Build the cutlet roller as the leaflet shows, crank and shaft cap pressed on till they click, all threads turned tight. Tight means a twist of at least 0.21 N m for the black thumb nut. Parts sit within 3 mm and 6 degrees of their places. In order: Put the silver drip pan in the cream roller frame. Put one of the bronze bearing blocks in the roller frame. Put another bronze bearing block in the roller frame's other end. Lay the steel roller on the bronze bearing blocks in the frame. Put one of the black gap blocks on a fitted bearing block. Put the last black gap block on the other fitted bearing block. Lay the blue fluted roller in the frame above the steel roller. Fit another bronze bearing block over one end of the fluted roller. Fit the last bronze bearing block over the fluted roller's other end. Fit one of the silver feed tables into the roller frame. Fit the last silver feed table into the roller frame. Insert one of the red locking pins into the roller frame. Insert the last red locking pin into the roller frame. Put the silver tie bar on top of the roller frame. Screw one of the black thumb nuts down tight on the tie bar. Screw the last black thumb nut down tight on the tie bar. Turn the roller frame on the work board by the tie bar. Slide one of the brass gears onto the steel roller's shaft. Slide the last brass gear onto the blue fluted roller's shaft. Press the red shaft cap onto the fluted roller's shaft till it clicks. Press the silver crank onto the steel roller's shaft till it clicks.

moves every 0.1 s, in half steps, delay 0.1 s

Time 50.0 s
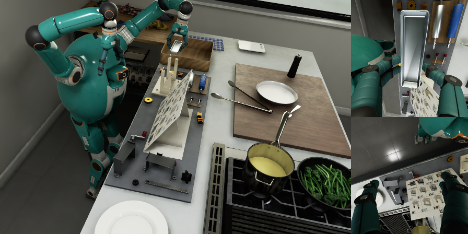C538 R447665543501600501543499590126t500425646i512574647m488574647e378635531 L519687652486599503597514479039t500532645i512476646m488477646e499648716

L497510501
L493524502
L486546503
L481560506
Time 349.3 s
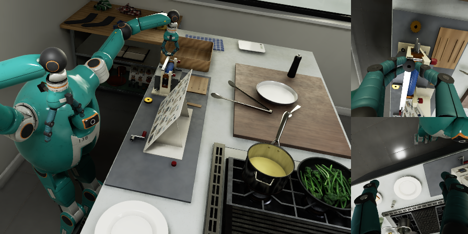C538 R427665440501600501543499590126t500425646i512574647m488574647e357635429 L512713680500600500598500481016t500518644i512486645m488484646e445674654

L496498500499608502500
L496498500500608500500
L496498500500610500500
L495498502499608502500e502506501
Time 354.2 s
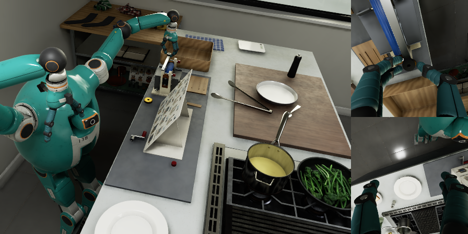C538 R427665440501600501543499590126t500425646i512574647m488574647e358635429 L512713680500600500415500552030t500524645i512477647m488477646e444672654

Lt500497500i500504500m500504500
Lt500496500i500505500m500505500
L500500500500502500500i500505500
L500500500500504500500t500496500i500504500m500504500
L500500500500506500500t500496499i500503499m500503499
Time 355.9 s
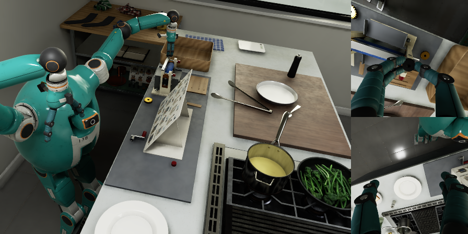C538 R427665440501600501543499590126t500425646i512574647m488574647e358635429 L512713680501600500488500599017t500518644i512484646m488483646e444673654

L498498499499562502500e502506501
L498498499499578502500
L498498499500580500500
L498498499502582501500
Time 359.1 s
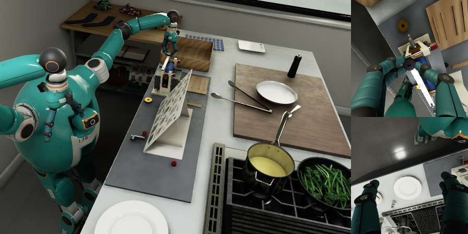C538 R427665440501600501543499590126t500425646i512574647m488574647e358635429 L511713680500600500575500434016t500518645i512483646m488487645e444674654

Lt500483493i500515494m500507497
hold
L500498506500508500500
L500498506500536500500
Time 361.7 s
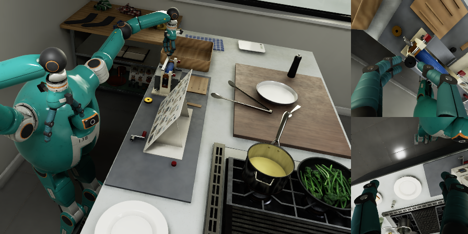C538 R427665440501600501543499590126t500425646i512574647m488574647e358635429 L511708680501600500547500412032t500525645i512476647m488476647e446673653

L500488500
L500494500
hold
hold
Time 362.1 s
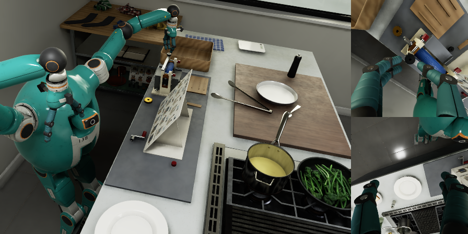C538 R427665440501600501543499590126t500425646i512574647m488574647e358635429 L511705680501600500547500412032t500525645i512476647m488476647e447672653

hold
L504494500500506500500t500495500i500505500m500505500
L510488497499512502500
L524490492499524502500t500495500i500505500m500505500
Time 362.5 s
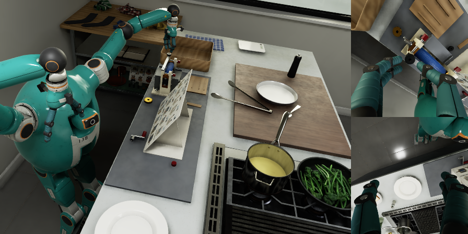C538 R427665440501600501543499590126t500425646i512574647m488574647e358635429 L512704680501600500545500410028t500523645i512478647m488478647e447672653

L542498485500536500500t500495500i500506500m500505500
L563514479500548500500t500497499i500503499m500503499
L577528475500556500500t500488496i500510497m500510497
L577536475502556501500t500496499i500504499m500504499
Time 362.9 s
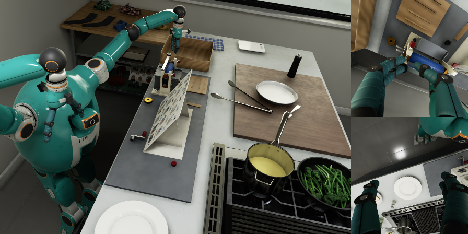C538 R427665440501600501543499590126t500425646i512574647m488574647e358635429 L523705677500600500516500401017t500517645i512484646m488484646e457672648

L567534480500548500500t500490496i500508497m500508497
L546524485500534500500t500504502i500497501m500497501
L529516490500522500500i500496502m500496502e529498479
L514508497
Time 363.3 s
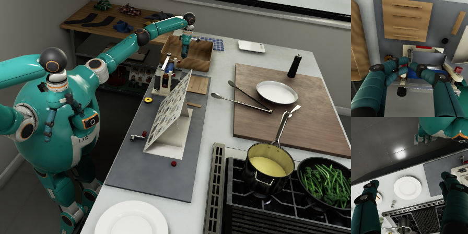C538 R427665440501600501543499590126t500425646i512574647m488574647e358635429 L535711673500600500485500401006t500511643i512489645m488488645e471673640

Lm500498501
L502500501
hold
L500500500500502500500
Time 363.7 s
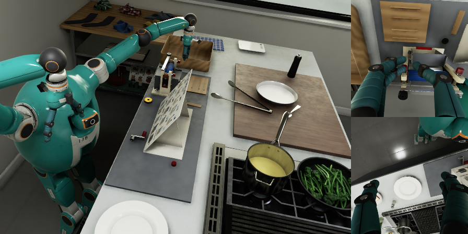C538 R427665440501600501543499590126t500425646i512574647m488574647e357635429 L537712672500600500482500402013t500515645i512485647m488485647e473673638

hold
hold
hold
L501506498
L501516498
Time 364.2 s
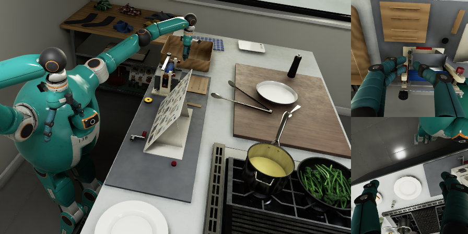C538 R427665440501600501543499590126t500425646i512574647m488574647e357635429 L536712672500600500482500402013t500515645i512485647m488485647e473673638

L500526500501500498500
L500534500
L498534499
L498530499
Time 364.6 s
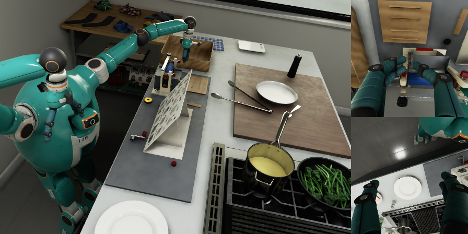C538 R427665440501600501543499590126t500425646i512574647m488574647e357635429 L537717672501600500482501402013t500515645i512485647m488485647e470674641

L493518502
L489508502
L487502501
L489500502
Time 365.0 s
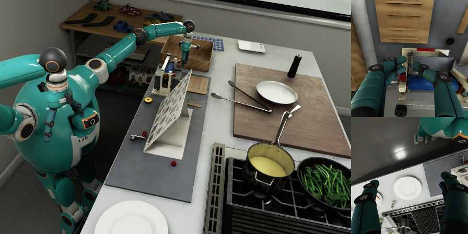C538 R427665440501600501543499590126t500425646i512574647m488574647e357635429 L535721672501600500482501402013t500515645i512485647m488485647e467675643

L489500502
L491500501
L497500501
L506496500
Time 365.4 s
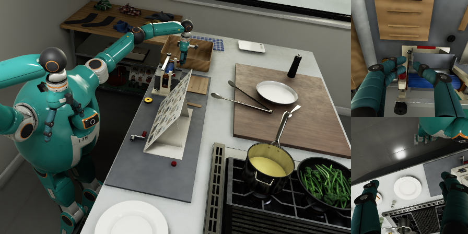C538 R427665440501600501543499590126t500425646i512574647m488574647e357635429 L533722673501600500482500402013t500515645i512485647m488485646e464674645

L511486498
L512474496
L508458496
L503448499
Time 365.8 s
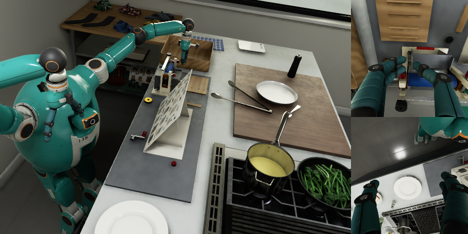C538 R427665440501600501543499590126t500425646i512574647m488574647e357635429 L535719672501600500482500402013t500515645i512485647m488485646e467674643

L500456500
L500472500
L500486500
L502494501
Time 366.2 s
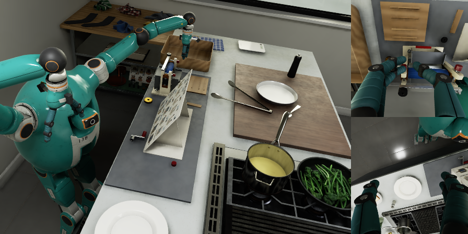C538 R427665440501600501543499590126t500425646i512574647m488574647e357634429 L535710672501600500482500402013t500515645i512485647m488485646e471672640

hold
L500500500
hold
hold
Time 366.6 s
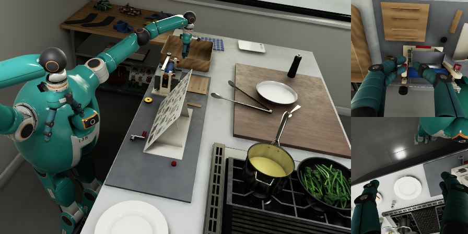C538 R427665440501600501543499590126t500425646i512574647m488574647e357635429 L535709672501600500482500402013t500515645i512485647m488485646e471672639

L499502487
L495502466
L491504439
L486506416
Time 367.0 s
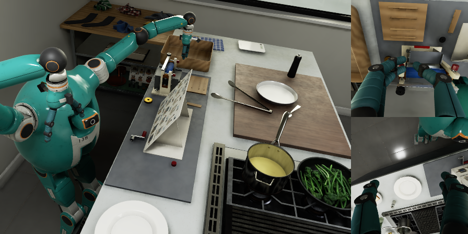C538 R427665440501600501543499590126t500425646i512574647m488574647e358635429 L535709669501600500482501402013t500515645i512485647m488485646e468672642

L484508394
L482508380
L484508387
L487506403
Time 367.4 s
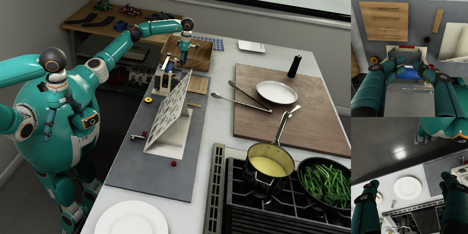C538 R427665440501600501543499590126t500425646i512574647m488574647e357634429 L531711647501600501481501402013t500515645i512485647m488485646e459672647

L491504431
L494504457
L498502478
hold
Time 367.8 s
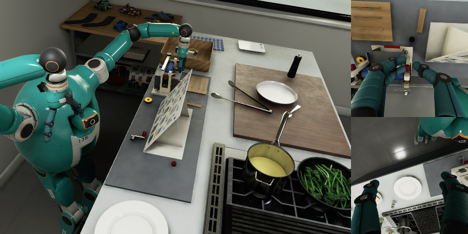C538 R427665440501600501543499590126t500425646i512574647m488574647e358634429 L529712632501600501482501402013t500515645i512485647m488485646e459672647

hold
L500500500
hold
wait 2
L500506500
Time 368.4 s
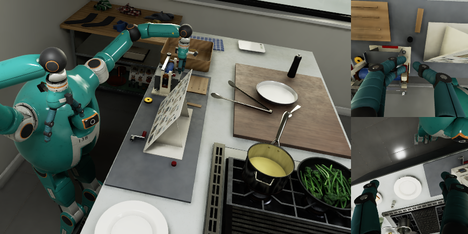C538 R427665440501600501543499590126t500425646i512574647m488574647e357635429 L529712630500600500482500402013t500515645i512485647m488485646e459672647

L500516500
L501526498
L503534499
L500536500
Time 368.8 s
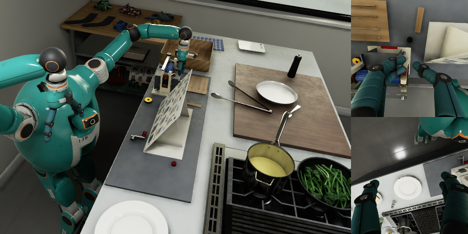C538 R427665440501600501543499590126t500425646i512574647m488574647e357635429 L529716630500600500482500402013t500515645i512485647m488485646e458672648

L496530499497500501500
L494518500
L491508501
L489502502
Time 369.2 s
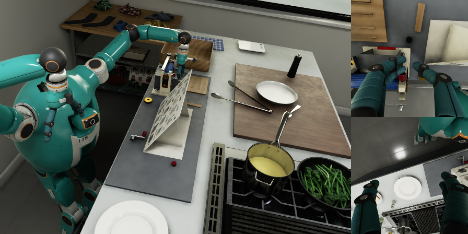C538 R427665440501600501543499590126t500425646i512574647m488574647e357635429 L528721630500600499482499402013t500515645i512485647m488485646e457672648

L486500503
L486498503
L490500503
L498500499
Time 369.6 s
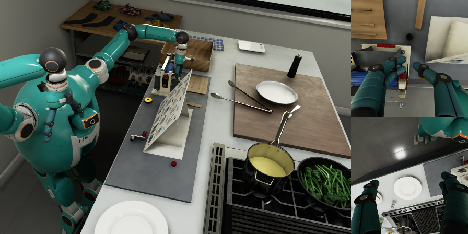C538 R427665440501600501543499590126t500425646i512574647m488574647e357635429 L526721631500600499482499402013t500515645i512485647m488485646e455672650

L507498498
L511486498
L511474498
L509458499
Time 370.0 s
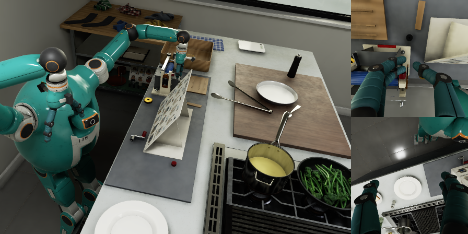C538 R427665440501600501543499590126t500425646i512574647m488574647e358635429 L527719630500600499482499402013t500515645i512485647m488485646e456672649

L504450500
L500456500
L500470500
L500484500
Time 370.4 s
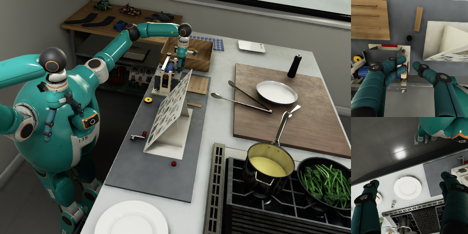C538 R427665440501600501543499590126t500425646i512574647m488574647e357634429 L528710630500600499482499402013t500515645i512485647m488485646e458671648

hold
hold
L500500500
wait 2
L503500499501492498500t500509500i500491500m500491500
L507502498501482498500t500512500i500489500m500489500
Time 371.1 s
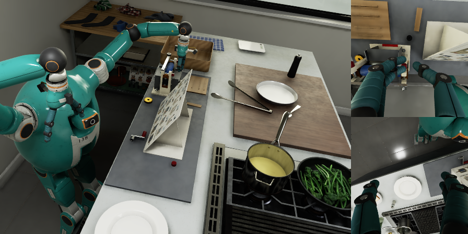C538 R427665440501600501543499590126t500425646i512574647m488574647e357635429 L528709630500600499482499402013t500515645i512485647m488485646e459671647

L511502500500470500500
L513504499500458500500
L517504500500446500500
L520506499500438500500
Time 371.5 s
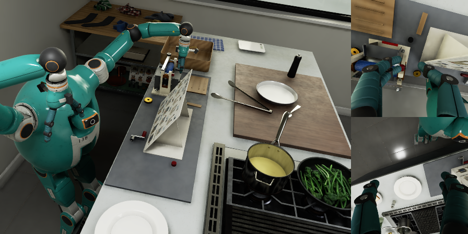C538 R427665440501600501543499590126t500425646i512574647m488574647e357635429 L530709630501600499503499400035t500527645i512475647m488475647e460671647

L520506497500434500500
L520506497502434501500
L520504497502434501500
L520506499501434498500
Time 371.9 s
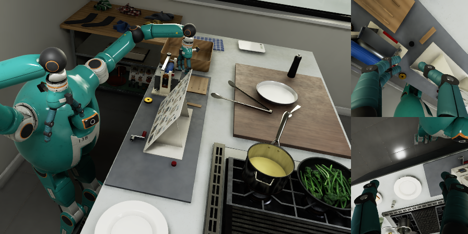C538 R427665440501600501543499590126t500425646i512574647m488574647e357635429 L534710630500600500549500413036t500527645i512474647m488474647e464672644

L517508500501434498500
L513512500500434500500
L507516498500434500500
L504518500501434498500
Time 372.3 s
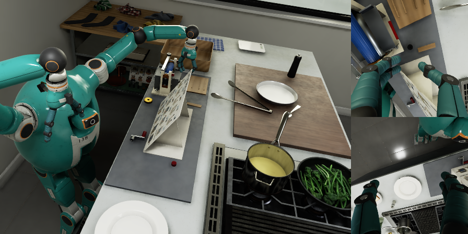C538 R427665440501600501543499590126t500425646i512574647m488574647e357635429 L538712629500600500585500447036t500527645i512474647m488474647e467673643

L502520501501434498500
L500522500500434500500
L498522499500434500500
L500522500500434500500
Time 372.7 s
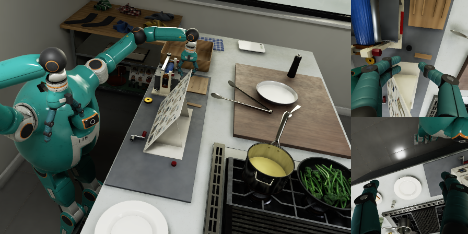C538 R427665440501600501543499590126t500425646i512574647m488574647e357635429 L538716629500600500600500494036t500527645i512474647m488474647e467673643

L500522500500434500500
L500522500500434500500
L500520500501434498500
L500520500501434498500
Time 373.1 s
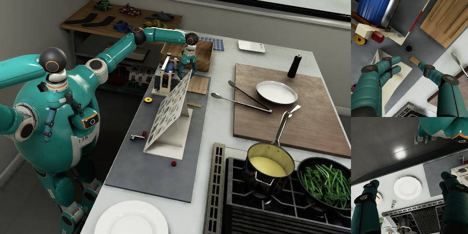C538 R427665440501600501543499590126t500425646i512574647m488574647e357635429 L538721629500600500591500542036t500527645i512474647m488474647e466674644

L499522502500434500500
L499522502500434500500
L500522500500434500500
L500522500500434500500
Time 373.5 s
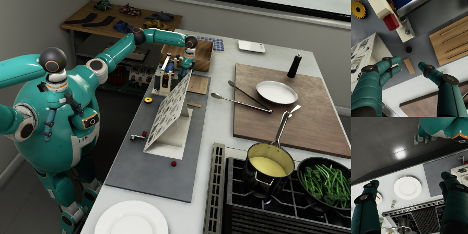C538 R427665440501600501543499590126t500425646i512574647m488574647e357635429 L538726629501600500559500580036t500527645i512474647m488474647e466675644

L500522500500434500500
L500524500500436500500
L498536499500442500500
L500548500501452498500
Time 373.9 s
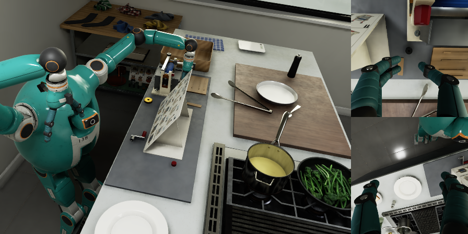C538 R427665440501600501543499590126t500425646i512574647m488574647e357635429 L538731630500600500515500599036t500527645i512474647m488474647e466675644

L500558500501466498500e498500499
L500560500500478500500
L500550500
L497538501500498500500
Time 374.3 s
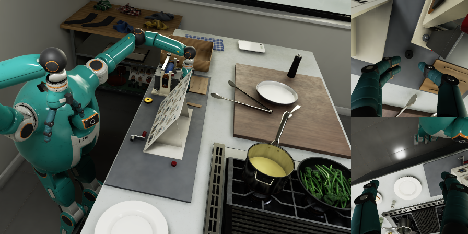C538 R427665440501600501543499590126t500425646i512574647m488574647e358635429 L539742629500600500487500599036t500527645i512474647m488474647e466676644

L498520499
L500508500
hold
hold
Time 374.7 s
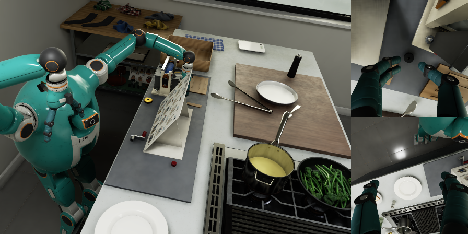C538 R427665440501600501543499590126t500425646i512574647m488574647e357635429 L538748629500600500486500599036t500527645i512474647m488474647e467677644

hold
L500502500
L500508500
L498516499498502499500
L498520499498504499500
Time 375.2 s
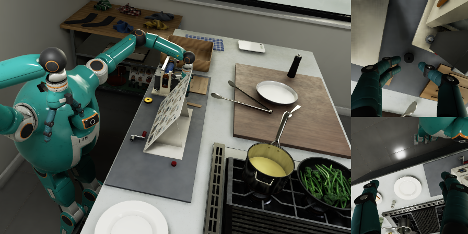C538 R427665440501600501543499590126t500425646i512574647m488574647e357635429 L538749629500600500486500599036t500527645i512474647m488474647e467677644

L499522502498506499500
L500524500
L498524499499504502500
L498522499499506502500
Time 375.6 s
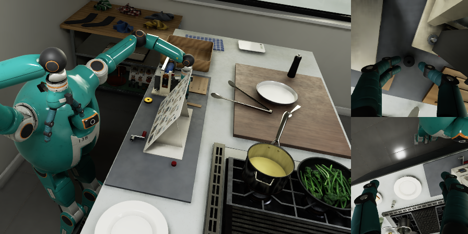C538 R427665440501600501543499590126t500425646i512574647m488574647e357635429 L538754629501600499489501599036t500527645i512474647m488474647e467678644

L499516502498504499500
L499510502
hold
L500502500
